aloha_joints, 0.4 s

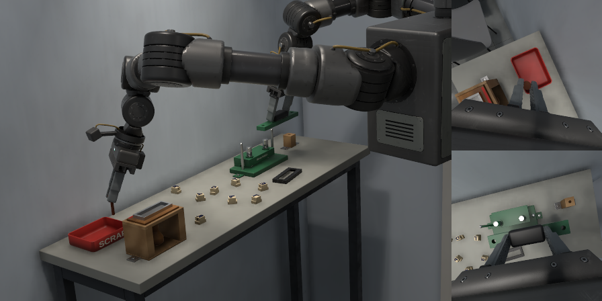R joints 104 6 -106 81 -69 -1 -26, 631 -42 149, 31 7 -95, 21 -98 0, 67. L joints 112 56 -127 89 -73 -10 5, 547 572 110, 17 34 -92, 90 -44 0, 14. Torso joints 740. Camera -863 1384 712, 74 -60 -31, -65 -76 -7
[1.953, 0.971, -2.224, 1.552, -1.280, -0.172, 0.093, 0.13, 1.812, 0.105, -1.846, 1.413, -1.211, -0.016, -0.458, 0.61, 0.740]

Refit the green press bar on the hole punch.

[1.954, 0.971, -2.224, 1.554, -1.281, -0.172, 0.095, 0.00, 1.771, -0.084, -1.881, 1.115, -1.180, 0.040, -0.547, 0.52, 0.740]
